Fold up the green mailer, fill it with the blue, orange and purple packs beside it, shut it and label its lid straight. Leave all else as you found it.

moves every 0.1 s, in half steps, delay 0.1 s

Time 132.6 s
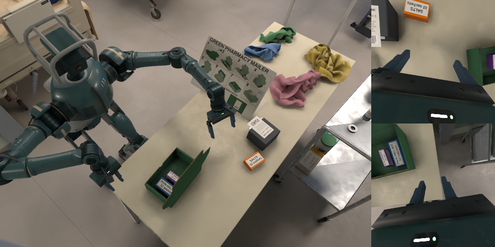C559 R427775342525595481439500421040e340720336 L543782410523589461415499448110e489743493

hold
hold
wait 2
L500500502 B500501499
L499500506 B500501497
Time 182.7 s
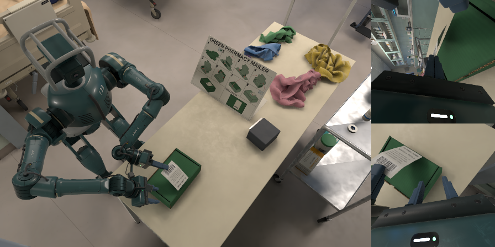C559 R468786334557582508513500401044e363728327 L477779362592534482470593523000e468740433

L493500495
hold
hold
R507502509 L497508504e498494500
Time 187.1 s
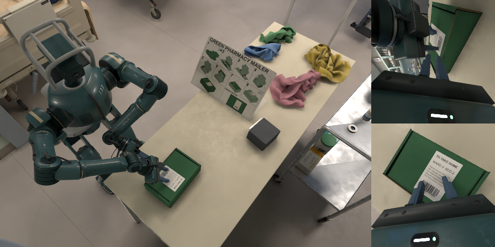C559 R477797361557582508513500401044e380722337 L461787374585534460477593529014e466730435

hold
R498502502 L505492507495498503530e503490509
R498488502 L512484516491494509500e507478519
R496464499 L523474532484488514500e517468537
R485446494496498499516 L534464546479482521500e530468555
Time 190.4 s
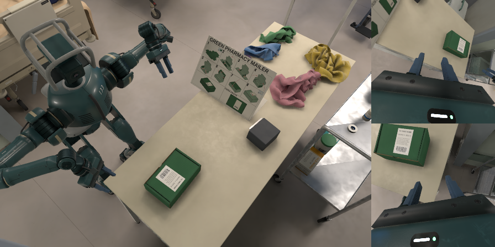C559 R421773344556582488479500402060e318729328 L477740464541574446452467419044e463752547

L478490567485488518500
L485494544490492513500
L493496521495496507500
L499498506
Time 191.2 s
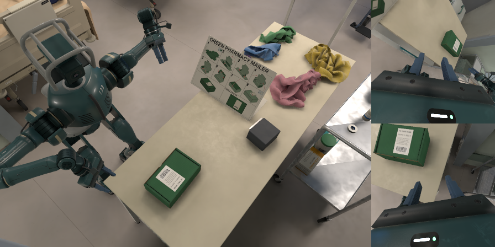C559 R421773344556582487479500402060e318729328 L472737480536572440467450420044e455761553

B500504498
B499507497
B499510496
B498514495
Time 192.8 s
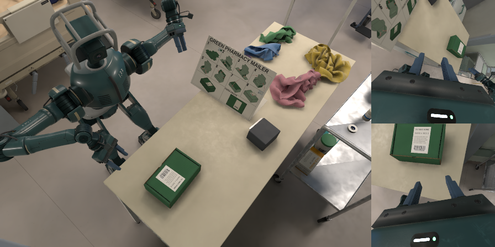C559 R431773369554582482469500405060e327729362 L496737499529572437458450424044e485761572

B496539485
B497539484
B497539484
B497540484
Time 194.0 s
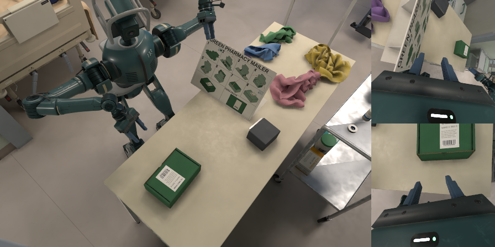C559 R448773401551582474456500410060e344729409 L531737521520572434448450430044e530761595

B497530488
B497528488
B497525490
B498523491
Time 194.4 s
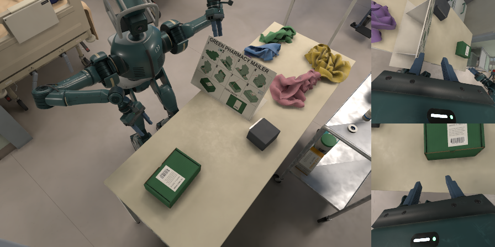C559 R453773409550582472452500412060e350729422 L541737526518572433446450432044e543761600

B498521492
B498518493
B499515494
B499512495
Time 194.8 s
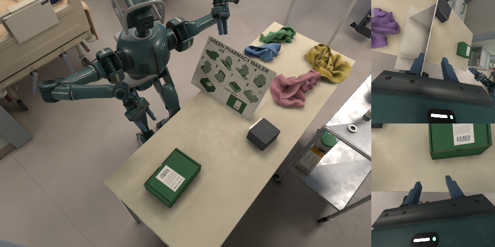C559 R457773415550582471450500413060e355729430 L547737529516572432444450434044e552761604

B499509496
B499505497
B500502499
hold
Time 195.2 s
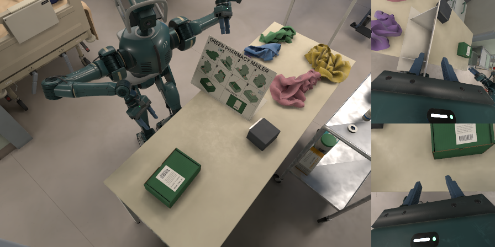C559 R459773416549582471449500414060e356729433 L550737530516572432443450434044e556761605

hold
hold
L499516496
L499532492
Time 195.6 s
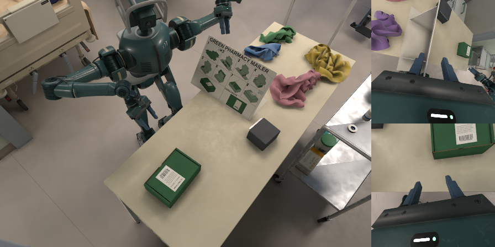C559 R459773416549582471450500414060e356729433 L549737530516572432444450434044e556761605

L500538490
L499534492
L499522494
hold
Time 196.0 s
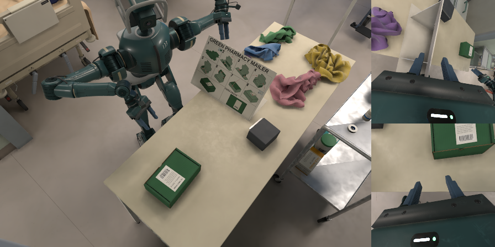C559 R459773416549582471450500414060e357729433 L549745528516572432444450434044e552766608

hold
hold
L501508492
L505520483
L509536469
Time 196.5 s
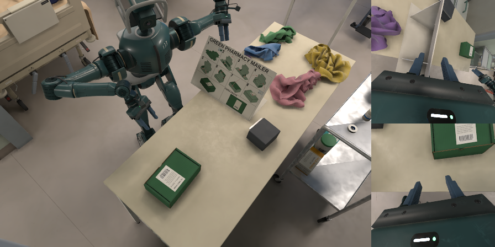C559 R459773416549582471450500414060e357729433 L549747527516572432443450434044e552766609

L510544459
L508540463
L506526475500500498500
L504512488
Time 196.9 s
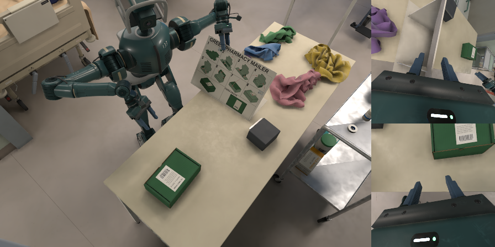C559 R459773416549582471449500414060e357729433 L551755519515572432443450434044e550767610

hold
hold
L500500500500500500460
L500500500500500500460
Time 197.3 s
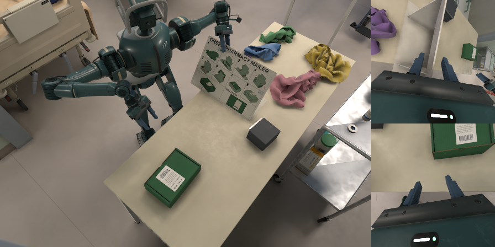C559 R459773416549582471450500414060e357729433 L552756518516572432443451434044e550767610

L500500500500500500460
hold
hold
hold
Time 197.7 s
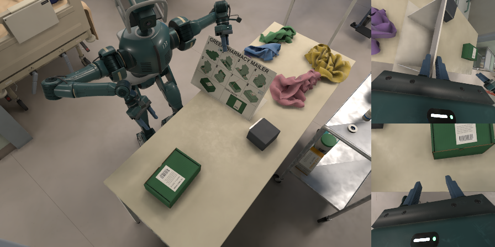C559 R459773416549582471450500414060e357729433 L552756518516572432443451434010e550767610

hold
hold
L500498500
L500490500
L500476500
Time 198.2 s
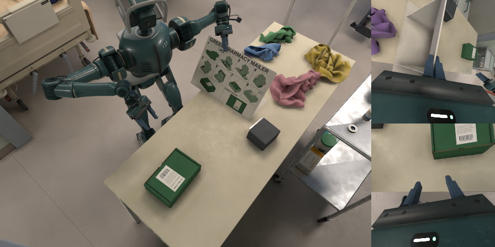C559 R459773416549582471450500414060e357729433 L552756518516572432443451434003e550767610

L500458500500500500500
L500442500
L498436500
L498436498
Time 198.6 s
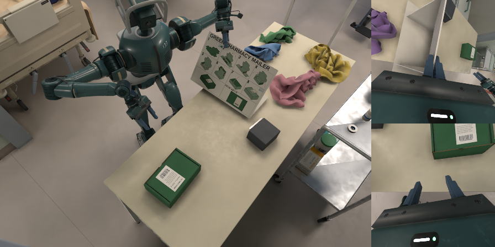C559 R459773416549582471449500414060e357729433 L552748518515573434443452433003e555761606

L500450498
L500468500
L500484500
hold
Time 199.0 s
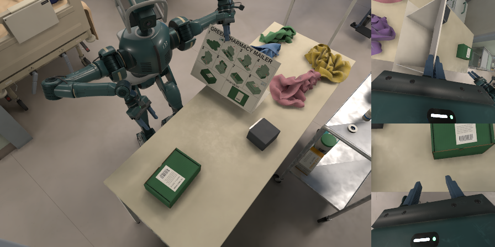C559 R459773416549582471449500414060e357729433 L551738518516573434443452433003e559755600

hold
hold
L499498494496516499500
L498498486496530499500
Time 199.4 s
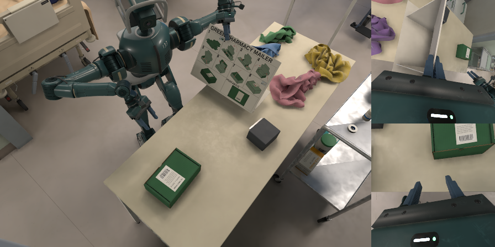C559 R459773416549582471450500414060e357729433 L551737518516573433443451433003e560755600

L497498481498534500500
L495498479498534498500
L494498473496534497500
L495500469498532500500
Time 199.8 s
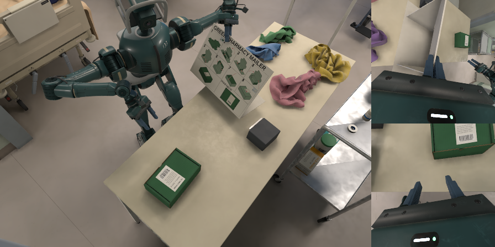C559 R459773416549582471450500414060e357729433 L551737514498572431429451450003e560755600

L494500463498534500500
L490498456498534500500
L491498454498534500500
L491498454498534500500
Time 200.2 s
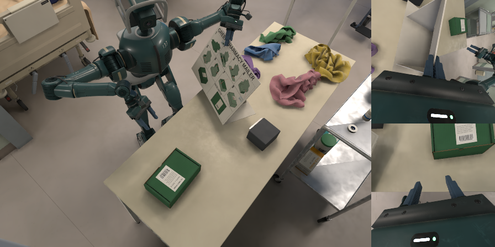C559 R459773416549582471449500414060e357729433 L549737506481572434418451470003e563751596

L493500454498534500500
L493498454498534500500e517470456
L493498452498534500500e515466454
L493498450498534500500
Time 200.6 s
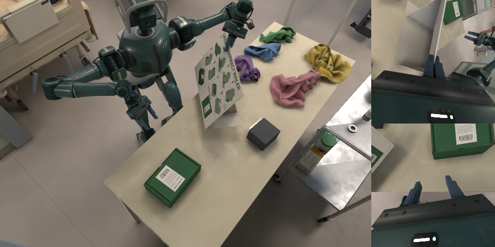C559 R459773416549582471449500414060e357729433 L547737496464572442413451493003e567746587

L496502447498534500500
L497506443498534500500
L499506439498534500500
L500506435498534502500
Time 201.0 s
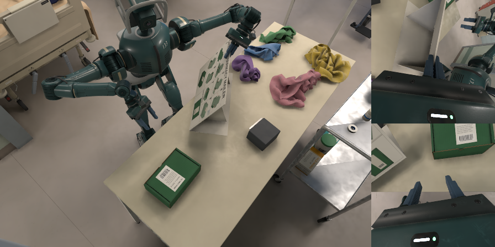C559 R459773416549582471449500414060e357729433 L546738485450573453414451517003e570740573

L502506434498534502500
L502508434498532500500
L502508436498532500500
L501510438498532502500
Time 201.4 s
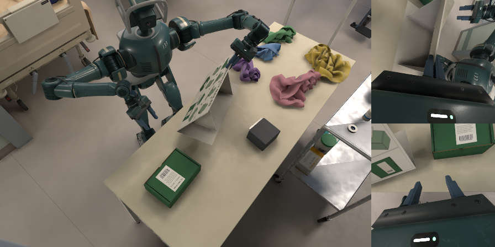C559 R459773416549582471449500414060e357729433 L546739471439573468422451539003e572736554

L502522450498526502500
L501538464498518502500e495508453
L500552484500508502500e502512484
L501560496500502502500
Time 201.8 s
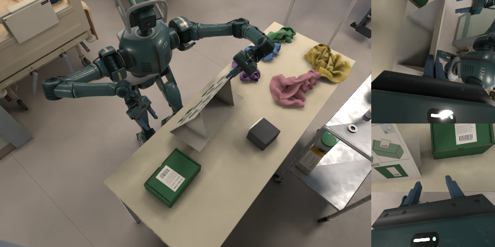C559 R459773416549582471449500414060e357729433 L547745460434573481431452554003e570735538

L500550502
L500532502
L500516500
L500508500502502500529
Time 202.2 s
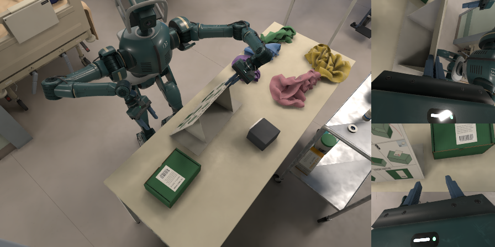C559 R459773416549582471450500414060e357729433 L546755459433572482432451555003e571740540

L500506500
hold
hold
hold
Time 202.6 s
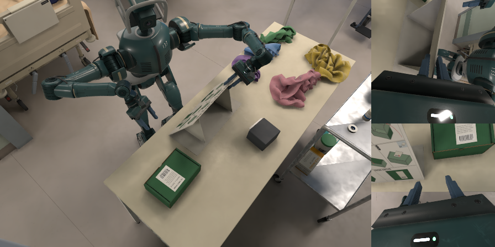C559 R459773416549582471450500414060e357729433 L546756459433572483433450555022e571740539

hold
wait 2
L502498500
L512488502
L521474507
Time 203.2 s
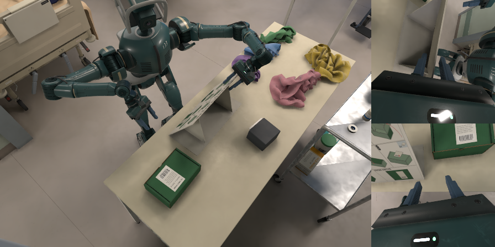C559 R459773416549582471450500414060e357729433 L548755459433572483433451555032e571740539

L530458517
L528450527500500500518
L496458540
L459474555e507494558
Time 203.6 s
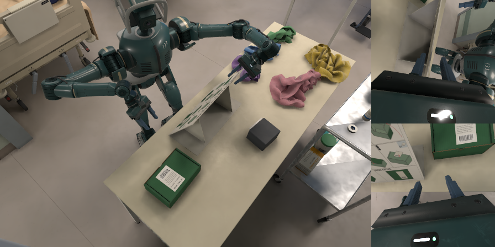C559 R459773416549582471450500414060e357729433 L552747463433572483433450555042e571737539

L438486563e508498570
L434490565e506504566
L444492550e503506549
L463494533
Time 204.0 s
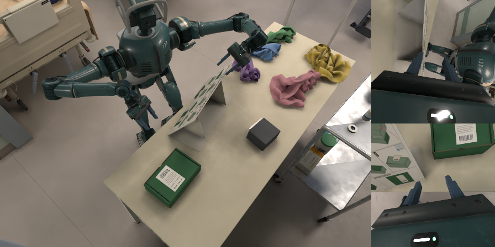C559 R459773416549582471450500414060e357729433 L540744477433572482432451555050e572737553

L481498515
hold
hold
hold
L502480500
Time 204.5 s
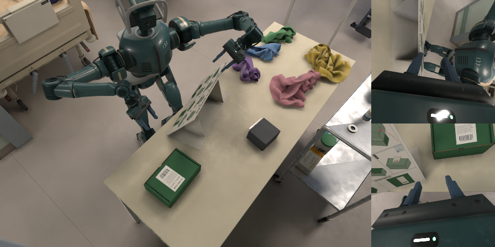C559 R459773416549582471449500414060e357729433 L536743480433572483433451555050e572738557

L506464499500496500500
L519470493500486500500
L534490489500476500494
L541510486500472500500
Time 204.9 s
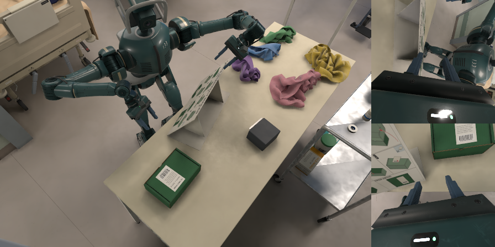C559 R459773416549582471450500414060e357729433 L539738479434572478429451550050e572736556

L538522488500474500500
L522534491500484500500
L505536497
L498524498
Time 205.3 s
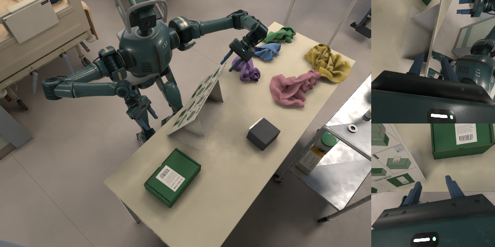C559 R459773416549582471450500414060e357729433 L545744476438572469422451539044e572739560

hold
hold
hold
L492510497
L483520491e499498504
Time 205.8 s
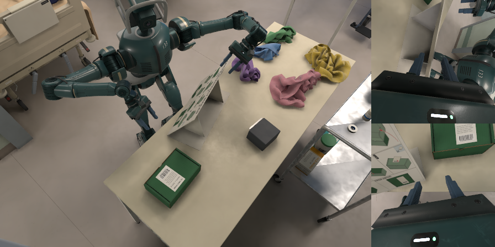C559 R459773416549582471450500414060e357729433 L545745476438572469422451539044e573740561

L470536485
L461544480
L466540483
L477526488
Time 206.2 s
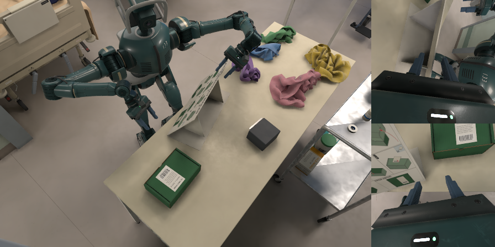C559 R459773416549582471450500414060e357729433 L538753473438572469422451539044e573741560

L489512494
hold
L500500500
L500500500500500500460
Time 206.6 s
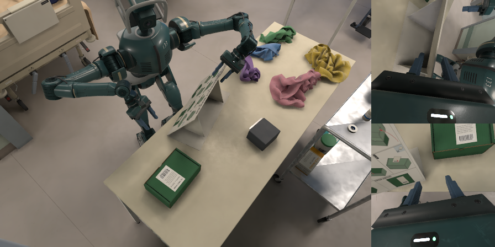C559 R459773416549582471450500414060e357729433 L536756472438572469422451539044e573742560

L500500500500500500460
L500500500500500500460
L500500500500500500466
hold
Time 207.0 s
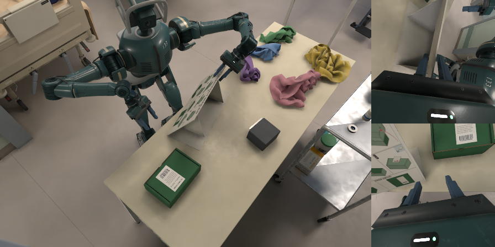C559 R459773416549582471450500414060e357729433 L536756472438572469422451539021e573742560

hold
hold
hold
hold
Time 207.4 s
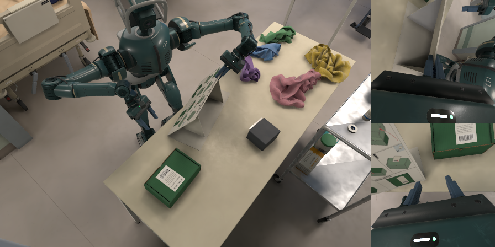C559 R459773416549582471450500414060e357729433 L536756472438572469423450539003e573742560

hold
L500490500
L502480498
L507470493500504500500
L513468484498508502500
L523478471498514502500
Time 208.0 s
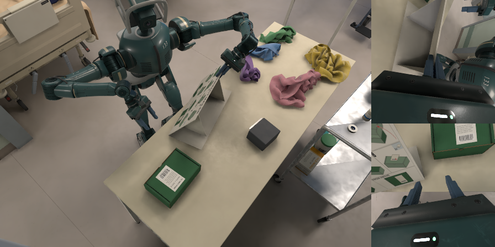C559 R459773416549582471449500414060e357729433 L537752471439573470422451540003e573740558

L530492462498518502500
L535500459498518502500
L535502459498518502500e491492440
L527512468498514502500e493498452
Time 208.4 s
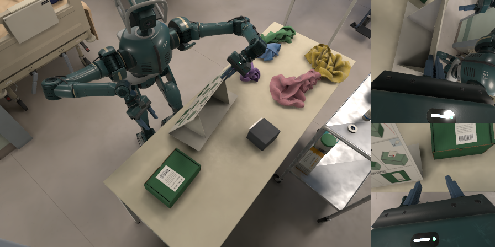C559 R459773416549582471449500414060e357729433 L543750464435573478428451549003e572738546

L515522480500508502500e496506473
L507528491500504502500e499510492
L502526498
L500516500
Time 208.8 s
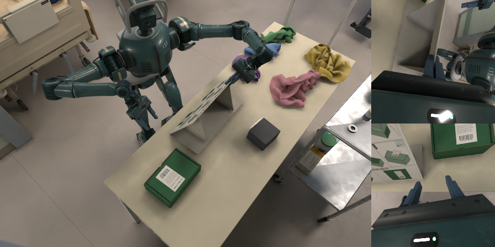C559 R459773416549582471449500414060e357729433 L547754459433573483432451555003e571739539

L500508500500500500529
hold
hold
hold
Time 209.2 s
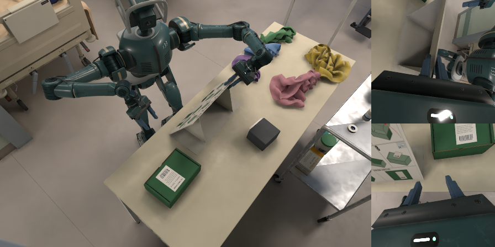C559 R459773416549582471450500414060e357729433 L547756459432572483433450555017e571740539

hold
hold
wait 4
L512488504
L525472508
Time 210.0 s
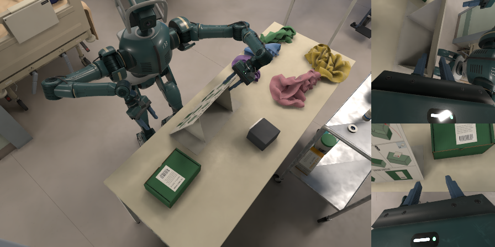C559 R459773416549582471450500414060e357729433 L547756459433572483433450555032e571740539

L543452513500498500500
L550436518
L527426524
L492424529500500500518e493464509
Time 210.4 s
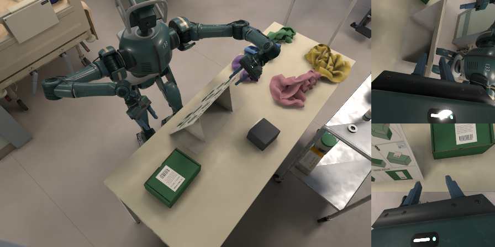C559 R459773416549582471450500414060e357729433 L555747462433572482432450554032e570736537

L459442542
L439466555
L430484562
L428488562
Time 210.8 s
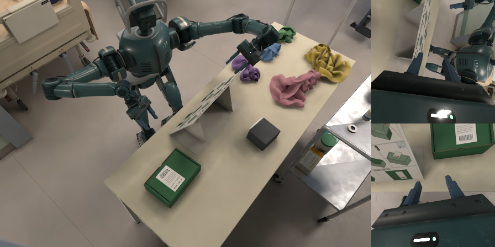C559 R459773416549582471450500414060e357729433 L546734472433572482432451554050e571733548

L442492548e503502549
L461494532
L481498515
L493500505
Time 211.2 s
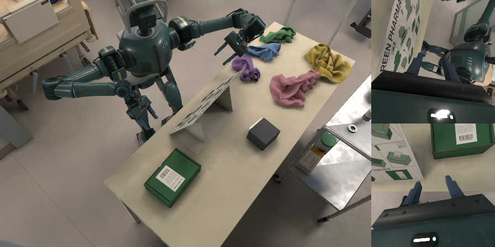C559 R459773416549582471450500414060e356729433 L536733481433572482432451554050e571733555

hold
hold
hold
hold
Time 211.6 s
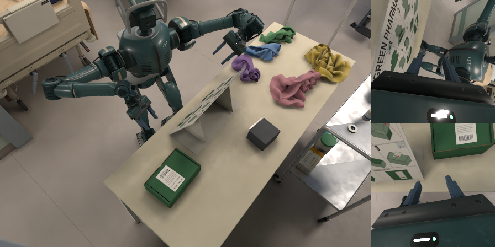C559 R459773416549582471449500414060e357729433 L535733482433572482432450554050e571733555

hold
hold
hold
hold
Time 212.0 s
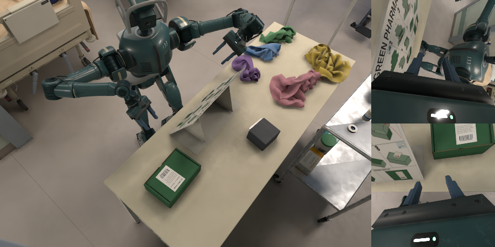C559 R459773416549582471450500414060e357729433 L535733482433572482432450554050e571733555

hold
hold
hold
hold
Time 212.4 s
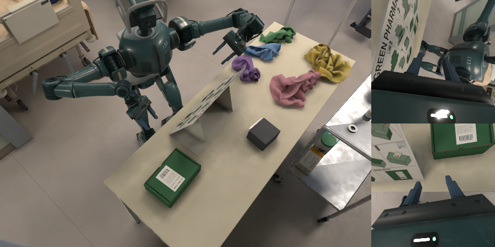C559 R459773416549582471450500414060e357729433 L535733482433572482432450554050e571733555

done
